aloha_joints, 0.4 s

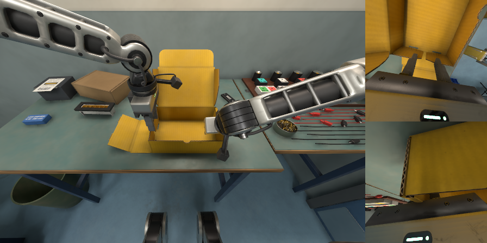R joints 102 37 -117 132 -129 79 -77, 409 -135 24, 55 -9 -83, 2 100 -9, 14. L joints 123 25 -124 109 -66 65 -22, 398 94 79, 1 0 -100, -100 3 -1, 44. Torso joints 303. Base. Head -1 47. Camera 117 -1 376, 68 -1 -73, -2 -100 0
[2.155, 0.443, -2.163, 1.905, -1.144, 1.136, -0.387, 0.40, 1.788, 0.640, -2.043, 2.306, -2.253, 1.387, -1.343, 0.13, 0.303, 0.000, 0.000, 0.000, -0.015, 0.820]

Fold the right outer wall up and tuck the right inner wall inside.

[2.173, 0.593, -2.120, 1.911, -1.141, 1.237, -0.724, 0.19, 1.792, 0.643, -2.054, 2.310, -2.280, 1.398, -1.343, 0.11, 0.302, 0.000, 0.000, 0.000, -0.015, 0.820]
